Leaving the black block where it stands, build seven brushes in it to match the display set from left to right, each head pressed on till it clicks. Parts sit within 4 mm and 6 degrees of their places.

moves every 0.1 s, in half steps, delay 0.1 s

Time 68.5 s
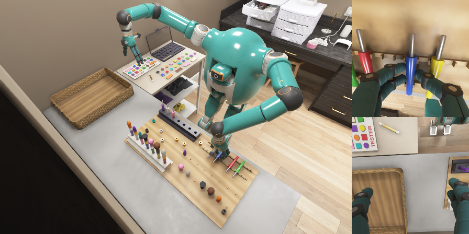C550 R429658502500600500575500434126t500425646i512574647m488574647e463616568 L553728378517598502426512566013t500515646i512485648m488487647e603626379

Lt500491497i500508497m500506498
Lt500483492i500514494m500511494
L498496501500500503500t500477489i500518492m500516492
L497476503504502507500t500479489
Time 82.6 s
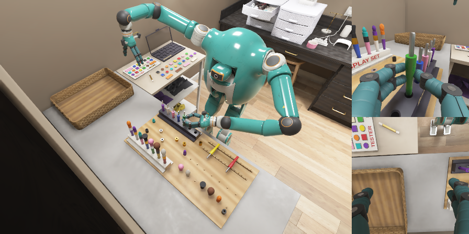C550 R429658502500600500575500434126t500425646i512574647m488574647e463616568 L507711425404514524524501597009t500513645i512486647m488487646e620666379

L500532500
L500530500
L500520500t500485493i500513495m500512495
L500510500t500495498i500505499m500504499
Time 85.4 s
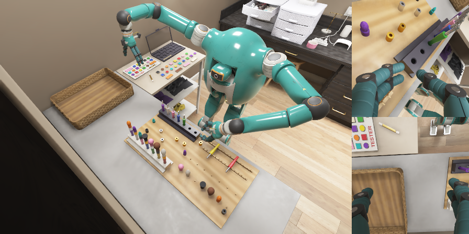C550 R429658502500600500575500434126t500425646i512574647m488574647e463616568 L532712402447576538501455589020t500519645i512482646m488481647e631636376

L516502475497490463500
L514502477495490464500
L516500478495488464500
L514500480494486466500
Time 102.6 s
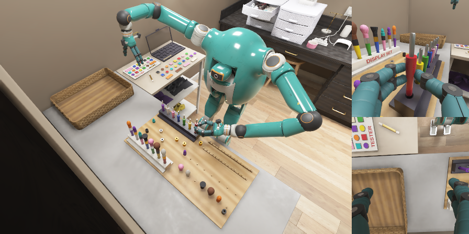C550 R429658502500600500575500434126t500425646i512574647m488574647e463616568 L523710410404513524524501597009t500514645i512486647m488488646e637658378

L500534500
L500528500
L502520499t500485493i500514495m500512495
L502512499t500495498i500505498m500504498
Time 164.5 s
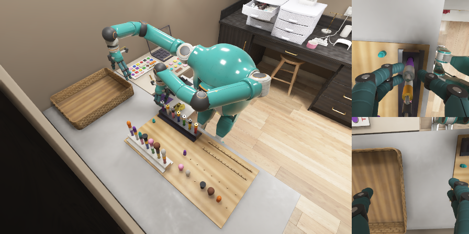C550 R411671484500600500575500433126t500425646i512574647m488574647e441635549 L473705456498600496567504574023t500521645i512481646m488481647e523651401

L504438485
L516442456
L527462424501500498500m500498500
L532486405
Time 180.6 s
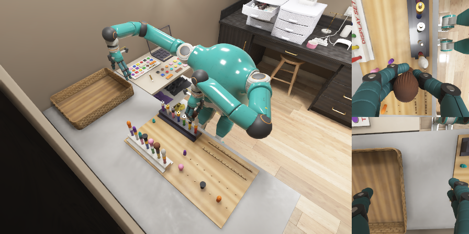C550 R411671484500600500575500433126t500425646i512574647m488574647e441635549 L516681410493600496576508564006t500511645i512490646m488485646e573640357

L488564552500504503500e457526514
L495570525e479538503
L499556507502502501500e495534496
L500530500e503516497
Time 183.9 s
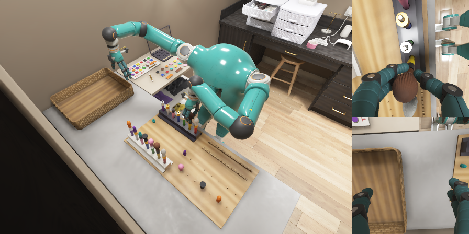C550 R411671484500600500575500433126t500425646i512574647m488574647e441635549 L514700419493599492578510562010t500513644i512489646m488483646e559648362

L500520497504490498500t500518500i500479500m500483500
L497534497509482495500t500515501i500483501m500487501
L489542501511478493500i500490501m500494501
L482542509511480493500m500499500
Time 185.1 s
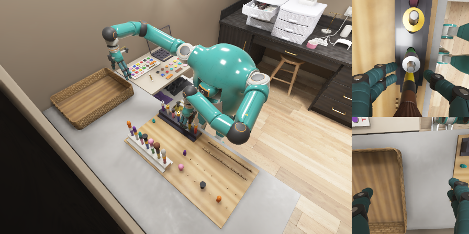C550 R411671484500600500575500433126t500425646i512574647m488574647e441635549 L511712421499600500567501574045t500531645i512470647m488469647e558657362

hold
hold
L503494497
L504458498
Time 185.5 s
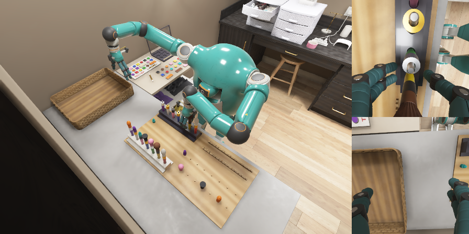C550 R411671484500600500575500433126t500425646i512574647m488574647e441635549 L511713421498600500567501574045t500531645i512470647m488469647e558657362

L501420498
L500398500
L498394496500502500500e503432505
L496396486t500496500i500504500m500504500e509434505
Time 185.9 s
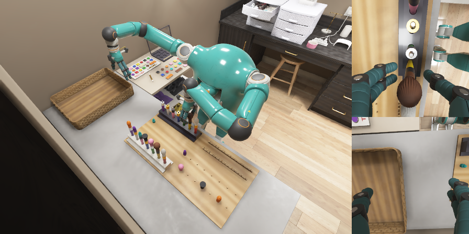C550 R411670484500600500575500433126t500425646i512574647m488574647e441635549 L512698420499600500567501574045t500531645i512470647m488469647e558649362

L494412461500502500500i500503499m500503499e523450498
L488440436500504500500t500489497i500509498m500509498e540450492
L485486418t500497499i500503499m500503499e547476484
L483526411500502500500t500489497i500509498m500509498
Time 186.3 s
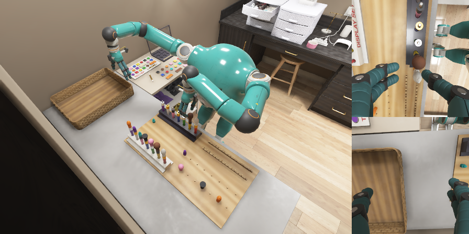C550 R411671484500600500575500433126t500425646i512574647m488574647e441635549 L510679412499600500568501573035t500526645i512474646m488473646e564636362

L485552409500504500500t500504501i500497501m500498501
L485560412t500505502
L487564416497504500500
L485566418i500498501m500498501
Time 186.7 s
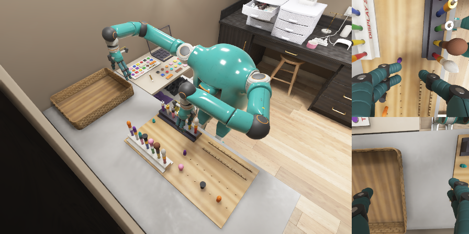C550 R411671484500600500575500433126t500425646i512574647m488574647e441635549 L506688393499600501570500571032t500525645i512476646m488476646e572642357

L485566418500502500500
L485566418500502500500
L485566418499504502500
L486564423
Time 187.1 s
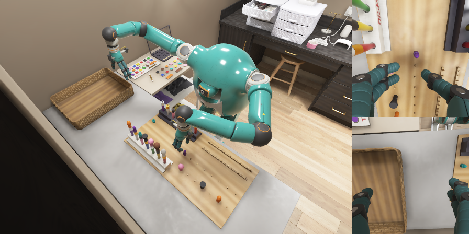C550 R411670484500600500575500433126t500425646i512574647m488574647e441635549 L503702374499600500571500570037t500527646i512473647m488474647e575651355

L488556436499502502500
L491548451
L495528475
L498508493
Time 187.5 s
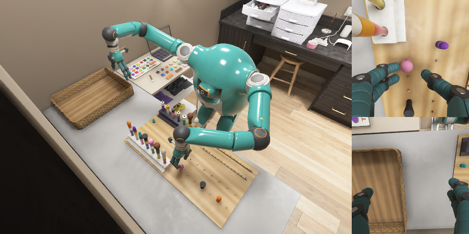C550 R411670484500600500575500433126t500425646i512574647m488574647e441635549 L501713361499600500573501569037t500527646i512474647m488474647e576657355

L500500500
hold
hold
hold
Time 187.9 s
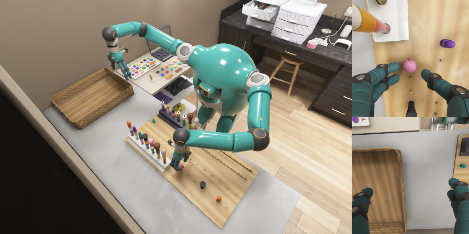C550 R411670484500600500575500433126t500425646i512574647m488574647e441635549 L500716359498600500573501569037t500527646i512474647m488474647e576658355

L502520501500500497500
L502540501
L500548503
L499544502t500496500i500505500m500504500
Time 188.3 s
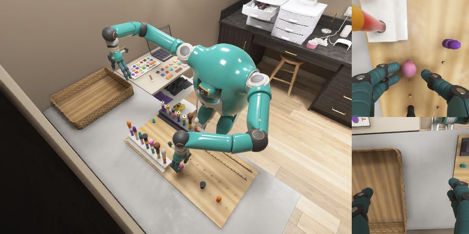C550 R411671484500600500575500433126t500425646i512574647m488574647e441635549 L500721359500600500573500569037t500527646i512474647m488474647e575660355

L500536500t500495500m500505500
L500524500t500495500i500506500m500505500
L500512500t500495500i500506500m500505500
L500506500t500495500i500506500m500505500
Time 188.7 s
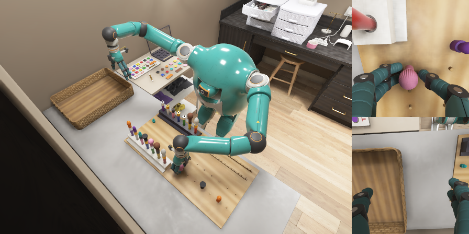C550 R411671484500600500575500433126t500425646i512574647m488574647e441635549 L500728359500600500573501569026t500522646i512479647m488478647e575664355

L500504500t500495500i500506500m500505500
Lt500495500i500506500m500505500
Lt500495500i500506500m500505500
Lt500495500i500506500m500505500
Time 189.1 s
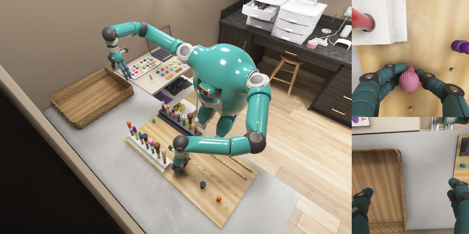C550 R411671484500600500575500433126t500425646i512574647m488574647e441635549 L500729359500600499573501569014t500516646i512486647m488484647e575664355

Lt500499500i500501500m500505500
Lt500495498i500505498m500503499
Lt500486494i500512495m500510496
L502488501t500481491i500515493m500513494
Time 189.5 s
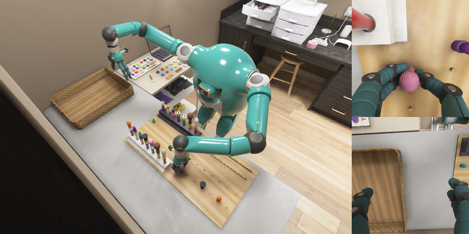C550 R411671484500600500575500433126t500425646i512574647m488574647e441635549 L500729359500600500573501569010t500515646i512488647m488487647e575664355

L500472503t500483492
L500452516500498500500t500483492m500514494
L502436533499494502500i500513495e503462497
L504430555499490502500
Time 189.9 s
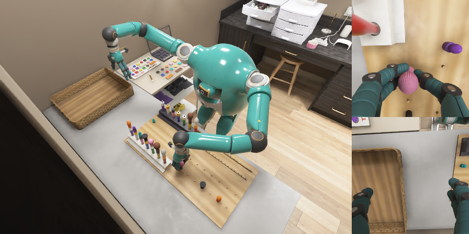C550 R411671484500600500575500433126t500425646i512574647m488574647e441635549 L500721361499600499572501569007t500513645i512490646m488487647e575661355

L507432573497488500500
L506436583497486500500
L505440585499486502500
L505440588500486500500
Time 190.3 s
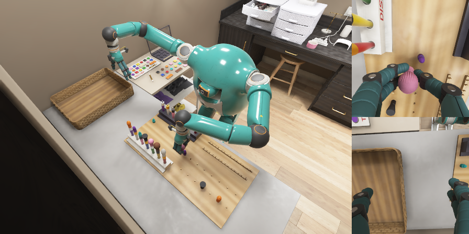C550 R411671484500600500575500433126t500425646i512574647m488574647e441635549 L502706378498600497565503576007t500513645i512490646m488487647e574653355

L505440588500486500500
L505442588499486502500
L505442588499486502500
L505444588499486502500i500512495
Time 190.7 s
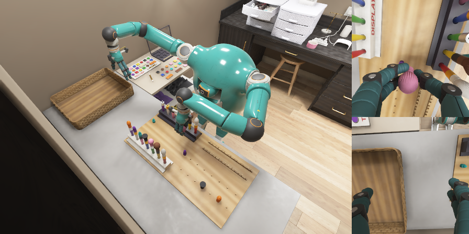C550 R411671484500600500575500433126t500425646i512574647m488574647e441635549 L503693397497600496556505582007t500513645i512490646m488487647e568646358

L507446589497486500500
L506456593497488500500e448456537
L506472593499488502500e450464539
L505514575500486500500e457490529
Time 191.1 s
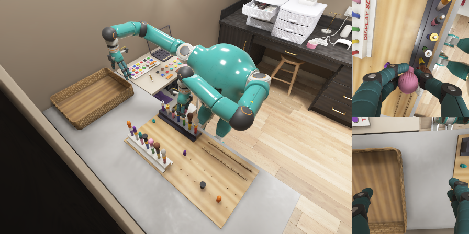C550 R411670484500600500575500433126t500425646i512574647m488574647e441635549 L505683417497600493548507587007t500513645i512490646m488487647e557637365

L503554549500488500500
L501566524499492502500
L502552507
L502530501502498501500
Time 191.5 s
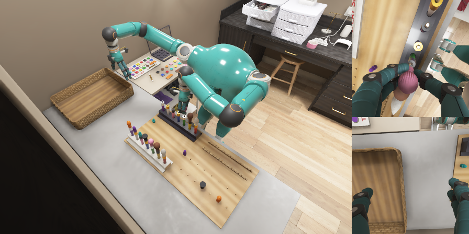C550 R411671484500600500575500433126t500425646i512574647m488574647e441636549 L506693427497600492541509591007t500513645i512490646m488487647e549639370

hold
hold
hold
L498500499504500493500
L497502500509500486500
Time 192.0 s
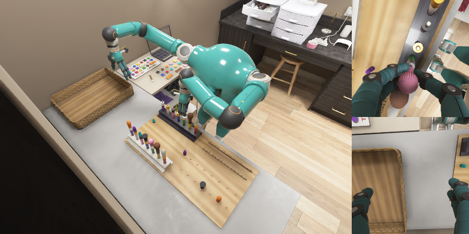C550 R411671484500600500575500433126t500425646i512574647m488574647e441635549 L506695427497600493541508591007t500513645i512490646m488487647e549641369

L497504500506500489500
L498506499
L500506500
L500508500
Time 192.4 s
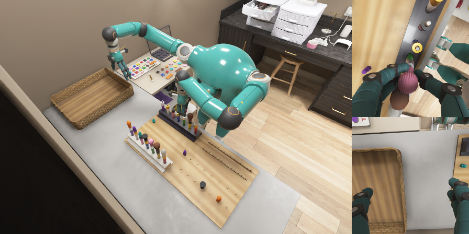C550 R411671484500600500575500433126t500425646i512574647m488574647e441635549 L505696427503600496541502591007t500513645i512490646m488487647e549643370

L500508500
L500508500
hold
hold
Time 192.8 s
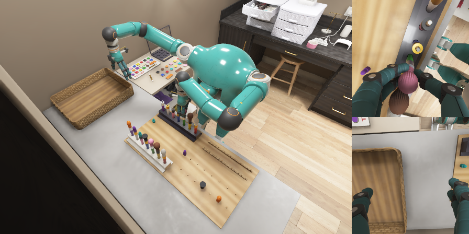C550 R411671484500600500575500433126t500425646i512574647m488574647e441635549 L505698427503600496541502591007t500513645i512490646m488487647e548644369

Lm500515493
hold
L500502500
L500504500
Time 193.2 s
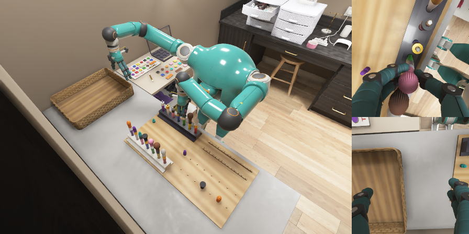C550 R411671484500600500575500433126t500425646i512574647m488574647e441635549 L505698427503600496541502591007t500513645i512490646m488487646e548644369

L501508498
L501512498t500483492m500515493
L500514500t500480490i500514494m500517492
L500514500501500498500t500478489i500516493m500518492
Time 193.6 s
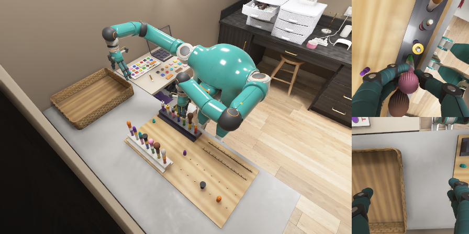C550 R411670484500600500575500433126t500425646i512574647m488574647e441635549 L505699427503600496541502591007t500513645i512490646m488488646e549644369

L500516500t500477488m500519491
hold
hold
hold
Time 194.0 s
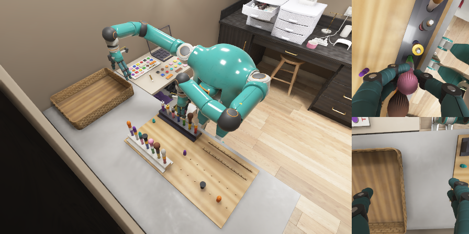C550 R411671484500600500575500433126t500425646i512574647m488574647e441635549 L505700427503600497541502591005t500512644i512491646m488488645e548645369

L503504500501500508500t500489495i500508497m500510496
L503500500501500514500t500501500i500500501m500501500
L501498498499500510500t500502500i500499500m500499500
L501498498t500502500i500498500m500498500
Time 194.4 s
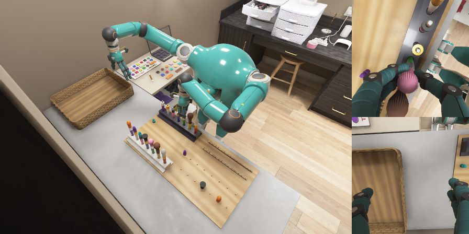C550 R411671484500600500575500433126t500425646i512574647m488574647e441636549 L505699427497600497541504591009t500514645i512490647m488487646e550645368

L500500500t500502500i500496499m500497500
L500504500502502501500t500507500i500489500m500492500
L500516500501512498500t500516500i500480500m500484500
L498528499503522497500t500513500i500485500m500488500
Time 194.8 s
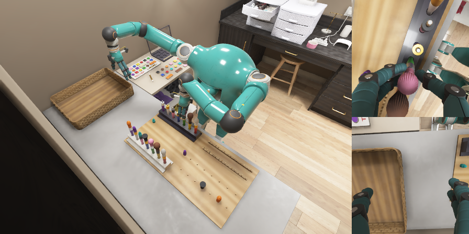C550 R411670484500600500575500433126t500425646i512574647m488574647e441635549 L505700427496600497542505590021t500519645i512483646m488481646e551645367

L497540500503526497500t500507500
L496546502503526497500i500498500
L491542505503526497500
L489536507503526497500
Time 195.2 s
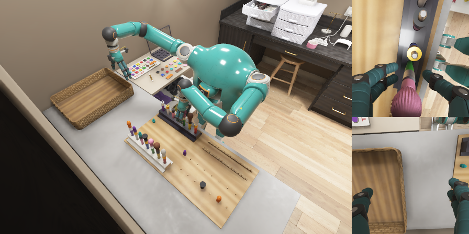C550 R411670484500600500575500433126t500425646i512574647m488574647e441635549 L505707427498600499557502582041t500530645i512471646m488471646e550651367

L493528505501516498500
L497522503
L500518500500500500500
L501520498
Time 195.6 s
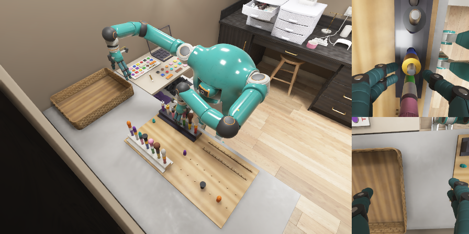C550 R411670484500600500575500433126t500425646i512574647m488574647e441635549 L503714428499600500567501574041t500530645i512471646m488471646e549655368

L501526498
L501528498
L501530498
L501528498
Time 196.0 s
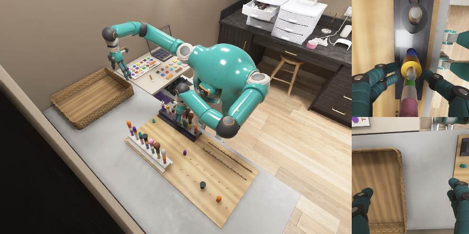C550 R411671484500600500575500433126t500425646i512574647m488574647e441635549 L503715428499600500567501574041t500530645i512471646m488471646e548656369

hold
L504528498
hold
hold
L503496497
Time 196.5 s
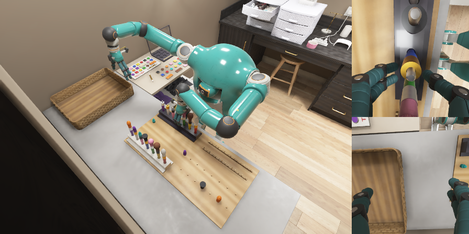C550 R411671484500600500575500433126t500425646i512574647m488574647e441635549 L503715428499600499567501574041t500530645i512471646m488471646e548656369

L503462497e504472498
L498426499e506448499
L500402500
L501396498
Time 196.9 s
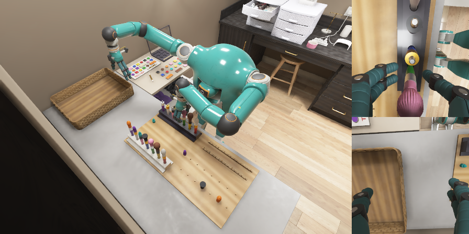C550 R411670484500600500575500433126t500425646i512574647m488574647e441635549 L503707428500600500567500574041t500530645i512471646m488471646e549650368

L502398488t500497500i500503500m500503500
L506406471t500495499i500504500
L512420451t500498500i500502500
L519454427t500494498i500505499m500505499
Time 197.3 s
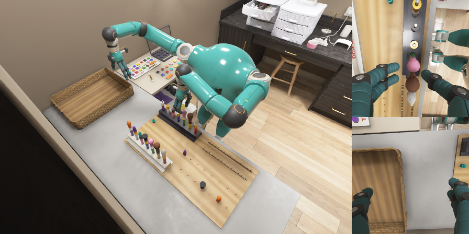C550 R411671484500600500575500433126t500425646i512574647m488574647e441635549 L504683424499600500567500574036t500526645i512474646m488473646e552638368

L523490410t500485496i500511497m500511497
L524520405t500502501i500499501m500500501
L524536408
L524542411
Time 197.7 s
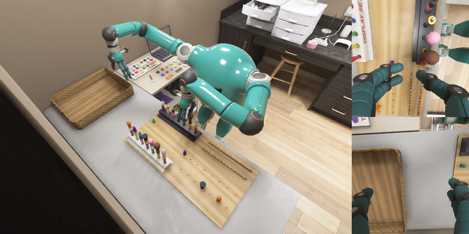C550 R411670484500600500575500433126t500425646i512574647m488574647e441635549 L509681404499600500567500574026t500521644i512478646m488478646e565639360

L523544410e569526474
L523546410t500501500i500499500e563522480
L523546413e560522485
L523546413
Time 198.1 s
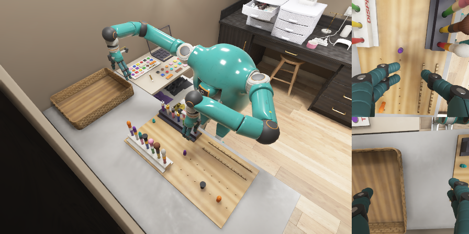C550 R411671484500600500575500433126t500425646i512574647m488574647e441635549 L514691384499600500567500575036t500527645i512474647m488475647e580645354

L522546411
L522546411
L523544413
L524544411
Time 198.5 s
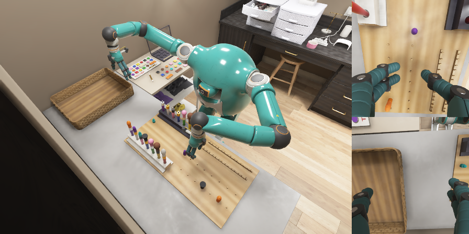C550 R411670484500600500575500433126t500425646i512574647m488574647e441635549 L519701364499600500567500575036t500527645i512474647m488475647e592650352

L524546411
L523546413
L519546417
L518542432
